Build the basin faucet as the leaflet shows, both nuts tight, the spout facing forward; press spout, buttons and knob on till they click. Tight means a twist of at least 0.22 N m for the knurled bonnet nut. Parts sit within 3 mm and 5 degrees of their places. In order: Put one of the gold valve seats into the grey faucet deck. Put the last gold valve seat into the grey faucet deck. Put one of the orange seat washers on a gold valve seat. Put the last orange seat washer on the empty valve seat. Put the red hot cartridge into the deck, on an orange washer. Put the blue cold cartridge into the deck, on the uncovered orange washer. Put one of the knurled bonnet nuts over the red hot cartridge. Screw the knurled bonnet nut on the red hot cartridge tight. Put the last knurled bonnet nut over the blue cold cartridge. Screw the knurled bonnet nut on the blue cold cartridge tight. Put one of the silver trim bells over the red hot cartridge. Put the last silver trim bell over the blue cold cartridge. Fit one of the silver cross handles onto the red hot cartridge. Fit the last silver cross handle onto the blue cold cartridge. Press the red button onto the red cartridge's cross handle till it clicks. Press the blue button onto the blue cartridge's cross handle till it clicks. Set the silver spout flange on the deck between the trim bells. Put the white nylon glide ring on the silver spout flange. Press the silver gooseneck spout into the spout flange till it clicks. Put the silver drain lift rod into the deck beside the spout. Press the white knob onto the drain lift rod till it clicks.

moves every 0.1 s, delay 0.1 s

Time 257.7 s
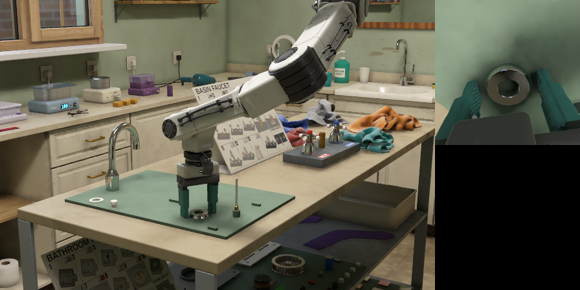C513 R488633615500600500588500547066e541539562

R500500500
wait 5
R501500500500500500483
hold
hold
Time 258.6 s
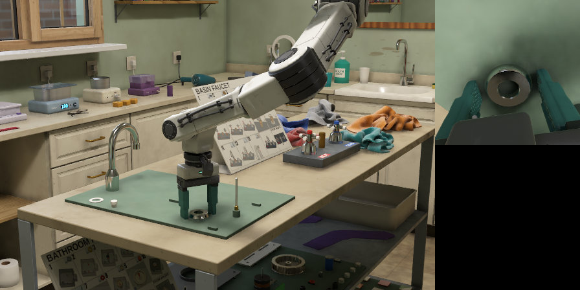C513 R488633615500600500588500547066e541540562

hold
hold
hold
hold
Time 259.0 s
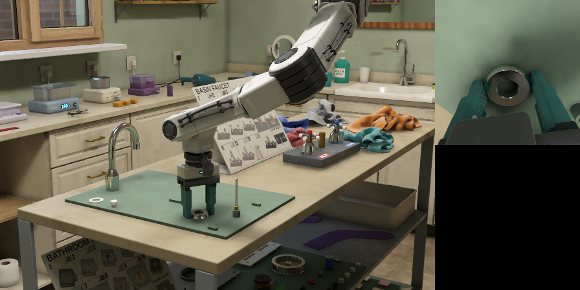C513 R488633615500600500588500547053e541540562

hold
R500491501
R501483503500501500500
R507477512500503500500
R512475524500505500500
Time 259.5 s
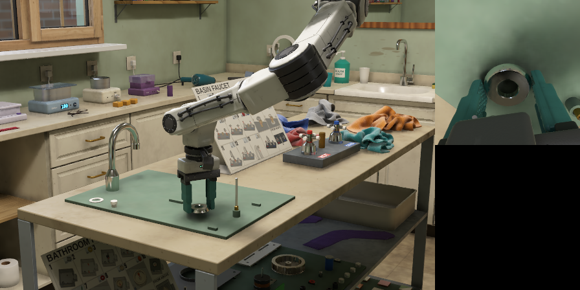C513 R489629616500600500589500546053e541538561

R517476535501508500500
R521480542501511500500
R524484546501514500500
R525486547501516500500
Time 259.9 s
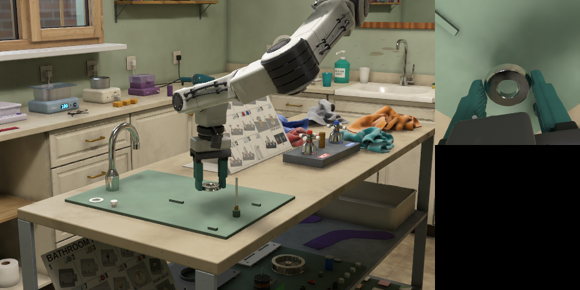C513 R497619631500600501594500533053e537535562

R525487547502517500500e472501518
R525488548502516500500
R525489547501516500500
R526489547501516499500
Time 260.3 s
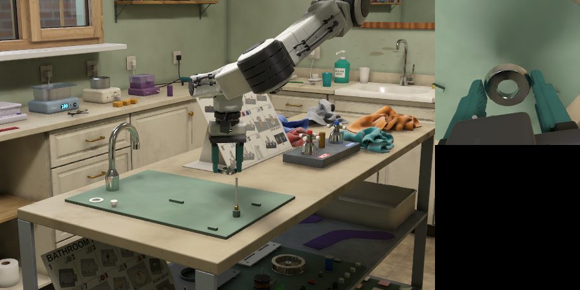C513 R507614652500600503600500509053e525536569

R526490547502517499500
R526490547502517500500
R527490547502516500500
R527491547502516499500
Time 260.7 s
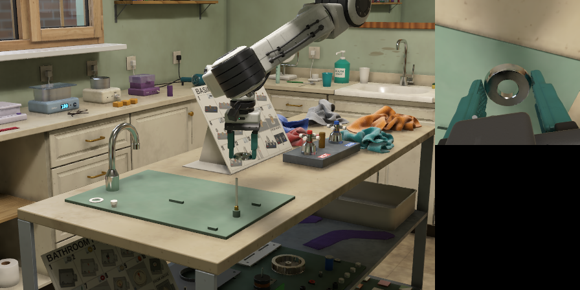C513 R519610672501600505599500483053e512541585

R527491547502516499500
R527491547501516499500
R528492546501516499500
R529493546502517500500
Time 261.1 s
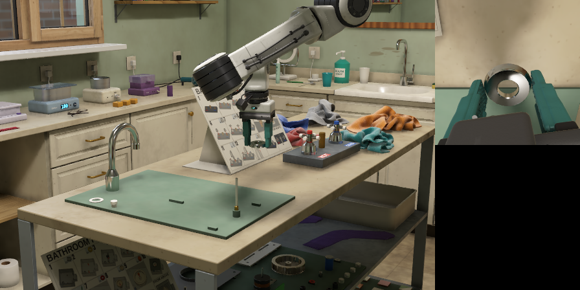C513 R530606693504600506592499460053e500546608

R529493546502517500500
R529492545502516499500
R530493545502516499500e497500561
R530494545502516499500
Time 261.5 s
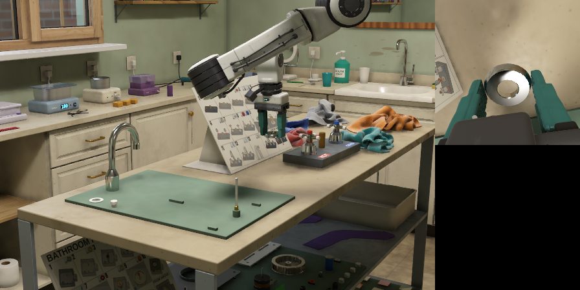C513 R543603713507600507579499438053e496549635

R530494545501516499500
R532494544501516498500
R532495543502516499500
R532497543502517499500
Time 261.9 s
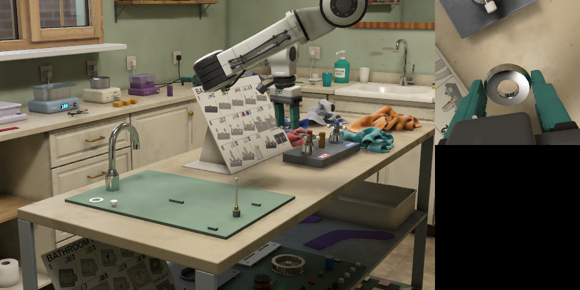C513 R557601732510599506561499421053e498549662

R533498543501517499500e519492552
R534498542501516498500e522491549
R534500541502516498500e525493546
R534502541502516499500
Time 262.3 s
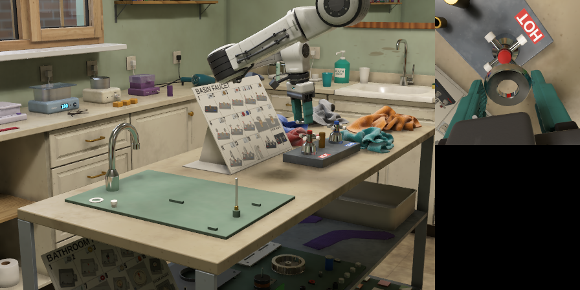C513 R571600751514599504540498408053e507546685

R535505539501516499500
R535508537501515498500
R531513531501512499500
R525517523501510499500
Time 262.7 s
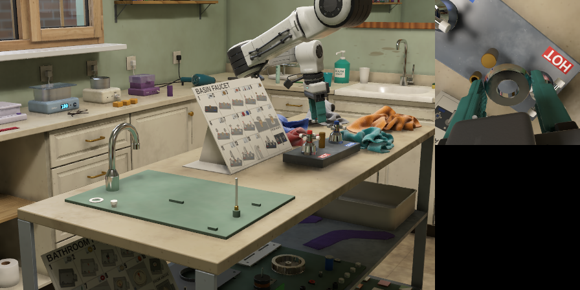C513 R587603767517599501517498401053e521544703

R516517514501507499500
R507515507501504500500
R501509503
hold
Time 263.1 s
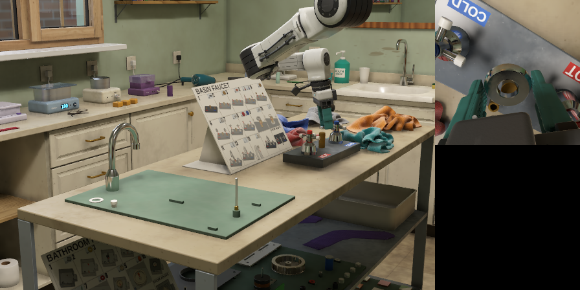C513 R593610773517599500508499400053e530546709

hold
R500500499
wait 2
R495501500
R491504499e495498497
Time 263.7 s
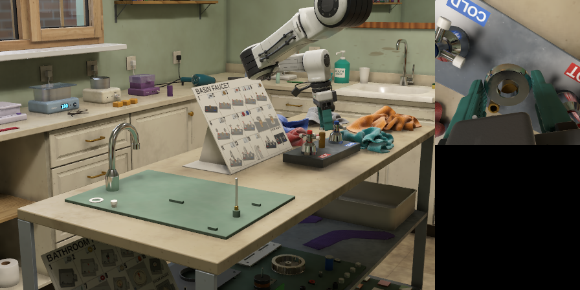C513 R593610773517599500508499400053e530546709

R489505499
R490504499
R494505499500500501500
R499504500
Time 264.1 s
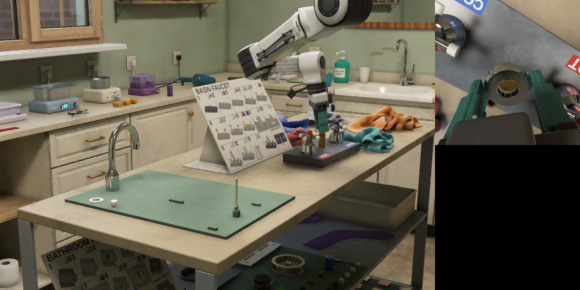C513 R589612772517599501508499400053e528546707

R501503500
R502502500
R502502500
R502502500
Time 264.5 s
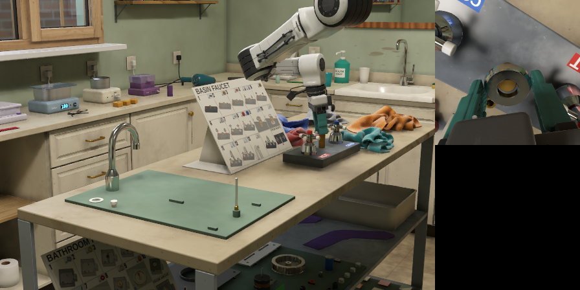C513 R589614772516599501508499400053e528547707

R501502500
hold
R500501500
R500502500
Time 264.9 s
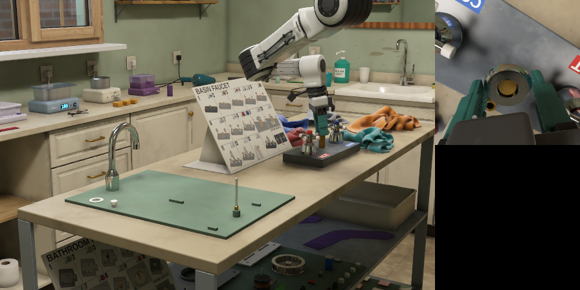C513 R589615772516599501508499400053e529547707

hold
hold
hold
R500503500500500502500
R499507500500500504500
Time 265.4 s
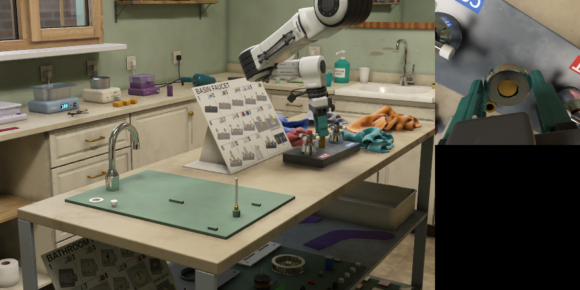C513 R589615772516599501508499400053e529548707

R499509500499500505500
R499510500499500506500
R499512500500500507500
R500512499500500507500
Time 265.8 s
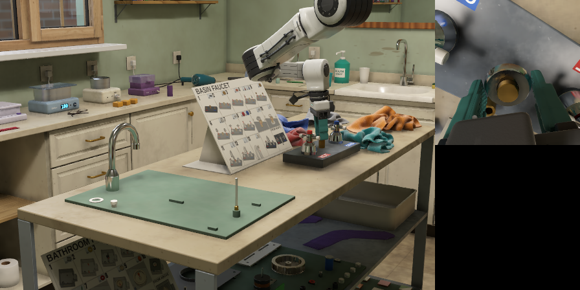C513 R589619772509600500508499400053e532547709

R500511500
R500511500
R500509499
R500507499
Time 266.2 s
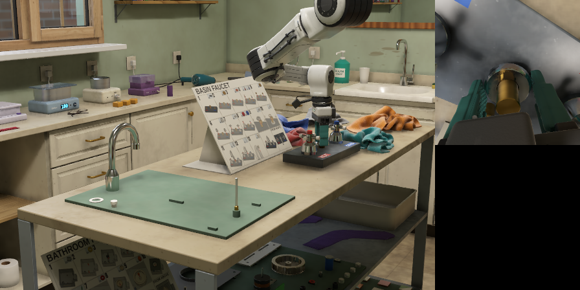C513 R589624772503600499508499400053e535548711

R500505500
R500503500
hold
hold
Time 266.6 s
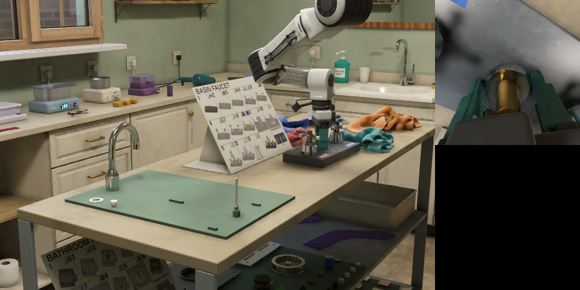C513 R589627772503600500508499400053e536549710

R500500499500500501510
hold
hold
hold
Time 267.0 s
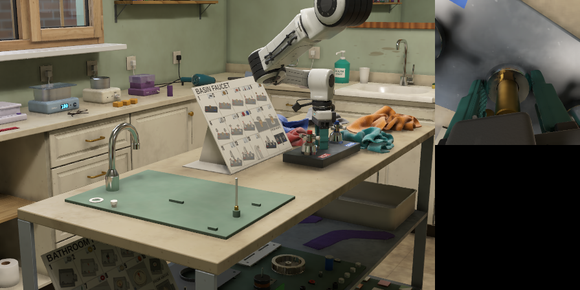C513 R589627772502600500508500400055e536549711

hold
hold
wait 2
R501491500
R501481500
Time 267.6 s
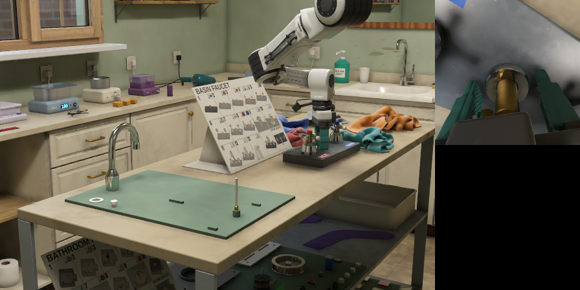C513 R589627772502600500508499400063e536549710

R500469501e491484504
R499462500500499500489e489480505
R496460494
R492464486499497500500
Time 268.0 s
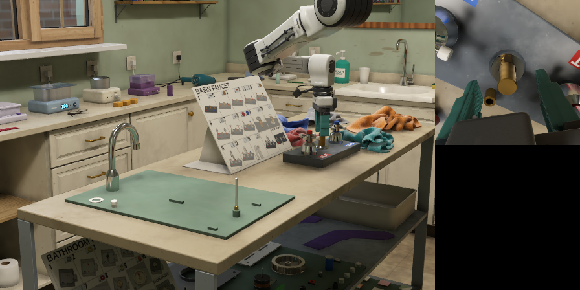C513 R589613772502600500509500400063e532543712

R484471475499494500500
R477479465499492500500
R471486460500489500500e463500467
R468492459499486500500e464502463
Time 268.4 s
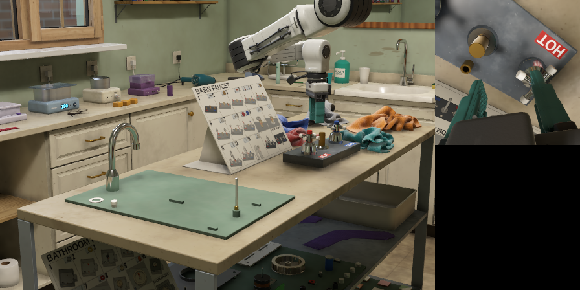C513 R581601760502600500518500402052e521540705

R465496459499484500500e467505459
R464498460499482500500e469506455
R463500460499482500500
R463502461499482500500
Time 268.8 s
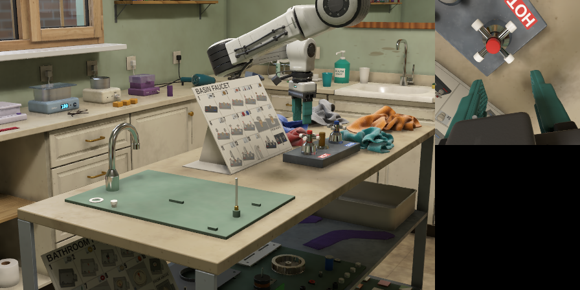C513 R566599742502600501542500409052e506542687

R463502462499482500500
R462502462499482500500
R461503463499482500500e484500445
R460504464499482500500
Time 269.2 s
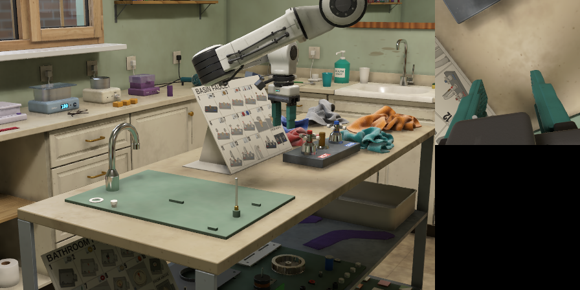C513 R549600726502600501565499424052e497545664

R460504465499483501500
R460504465499483501500
R459503466500482500500
R458504466500482500500
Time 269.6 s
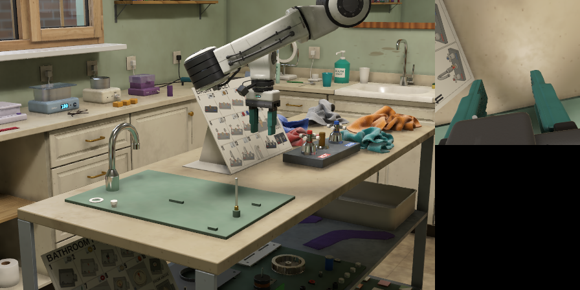C513 R532602711502600501583499444052e493545639

R458504466499482501500
R458504467499482501500e507493454
R458505468500483500500e509492457
R457505468500483500500
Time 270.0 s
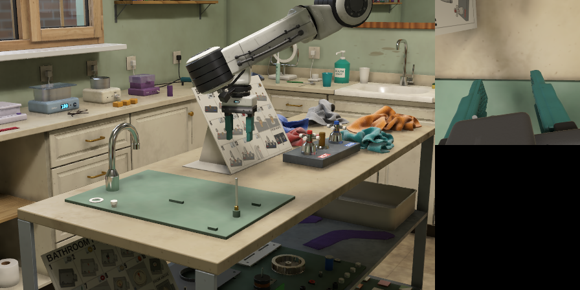C513 R513604696501600501595499468052e496543617

R457505469499482500500
R456505469499482500500
R456505470500482500500
R456505470500482501500
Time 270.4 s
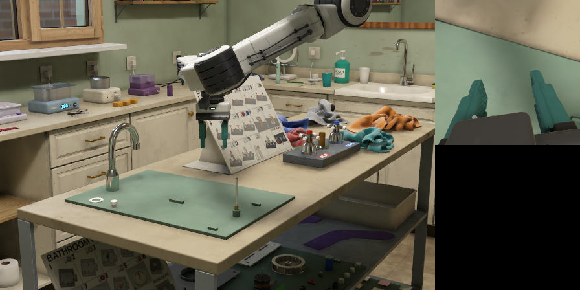C513 R494606682501600501600499494052e501541601

R456505471499482501500
R455505472499483501500
R455505472500483500500e504496491
R454505473500482500500
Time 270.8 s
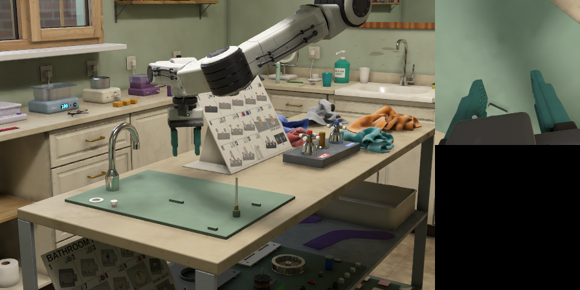C513 R475609670501600500598499521052e505541594

R454506473500482501500
R454507475500482501500
R453507475499482501500
R453507476499483500500
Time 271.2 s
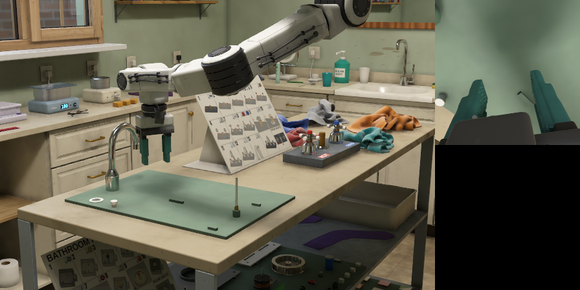C513 R455612658501600501588499547052e505541593

R453508478500483500500e489497516
R452510479500482501500e486496521
R452513481499483501500
R454516484499485501500
